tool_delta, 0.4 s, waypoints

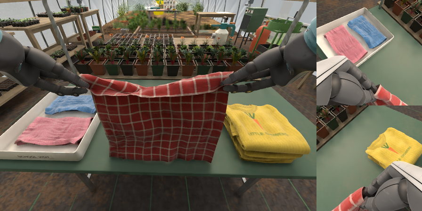R 153 150 253, -73 60 34, 69 63 36, 0, tips 14 41 125, 21 48 125, 5 46 123. L -164 149 252, 73 60 34, 69 -63 -36, 0, tips 11 -45 124, 22 -47 125, 2 -49 125. Base. Head 0 40. Camera 451, 0 64 77, 100 0 0

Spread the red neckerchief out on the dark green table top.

R519540538498495505501t505534483i497478488m500493496 L519460538500500499500t507469484i496520490m503511495 B500500500
